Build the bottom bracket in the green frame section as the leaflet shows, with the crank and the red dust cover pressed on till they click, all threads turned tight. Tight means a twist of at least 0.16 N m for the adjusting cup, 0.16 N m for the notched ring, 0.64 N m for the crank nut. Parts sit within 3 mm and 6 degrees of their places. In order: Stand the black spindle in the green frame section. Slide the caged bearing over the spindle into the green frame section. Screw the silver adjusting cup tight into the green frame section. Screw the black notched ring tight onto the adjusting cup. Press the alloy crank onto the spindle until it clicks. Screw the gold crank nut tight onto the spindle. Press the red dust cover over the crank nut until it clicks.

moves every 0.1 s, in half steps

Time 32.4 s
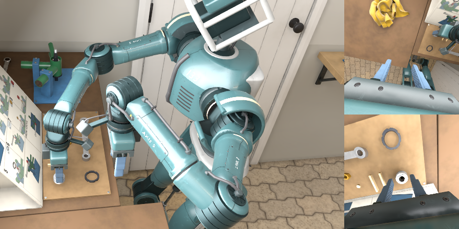C540 R453757461500600500524500403045e471695534 L498692420500600500476500597055e553665376

R501520499
R500510500
hold
hold
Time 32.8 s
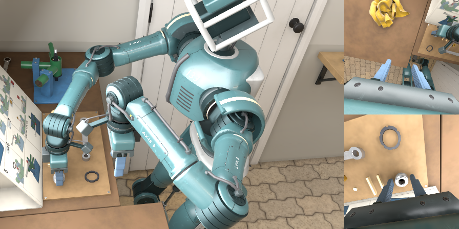C540 R454759461500600500524500403045e472696533 L498692420500600500476500597055e553665376

R500500500500500500460
R500500500500500500460
R500500500500500500460
hold
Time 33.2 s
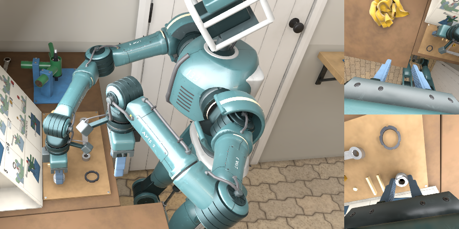C540 R454759461500600500524500403033e472696533 L498692420500600500476500597055e553665376

hold
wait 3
R499478504
R495456514
R489438541
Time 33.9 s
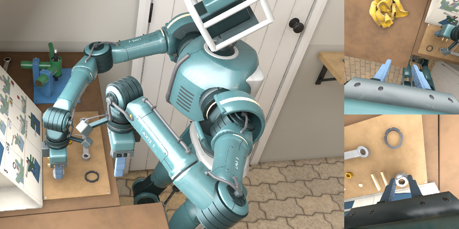C540 R453753463500600500524500403033e471694535 L498692420500600500476500597055e553665376

R484432573500498500500
R477434594
R475442603
R474450610501498499500
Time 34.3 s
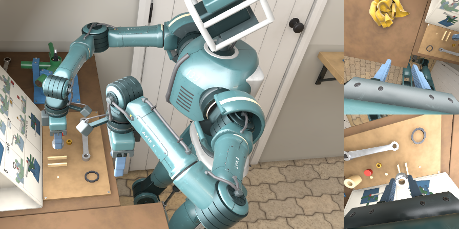C540 R448740483500600500525500403033e465688554 L498692420500600500476500597055e553665376

R472456611
R472458614500498500500
R472460614500496500500
R472464614
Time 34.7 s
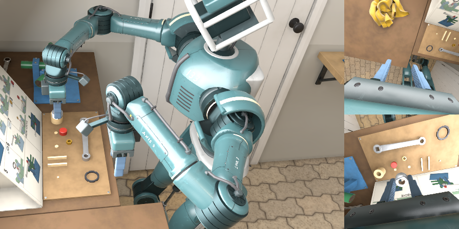C540 R442731507499600499527500404033e466683576 L498692420500600500476500597055e553665376

R472466614501498499500
R474466613501498499500
R474468613
R471470616500498500500
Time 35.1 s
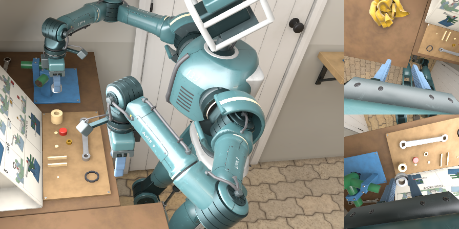C540 R437724532500600500529500404033e472680595 L498692420500600500476500597055e553665376

R471472616
R471472616500498500500
R471472616
R472474614503498500500
